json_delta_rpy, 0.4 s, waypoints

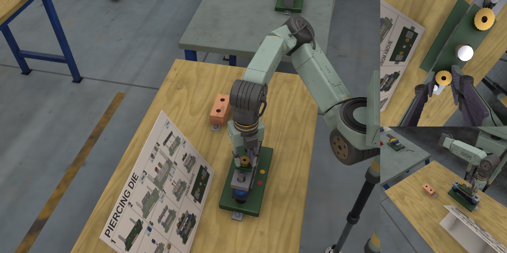R 517 112 180, 0 0 -100, -85 -53 0, 28. Base. Camera 392 777 1048, 27 -63 -73, -95 -30 -8

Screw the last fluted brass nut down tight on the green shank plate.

{"arm": {"position": {"x": 0.9, "y": -0.7, "z": -0.1}, "rotation": {"roll": 0.0, "pitch": 0.0, "yaw": -22.4}, "grip": 0.36}, "base": {"forward": -0.2, "left": -0.1, "turn_left": 0.0}}
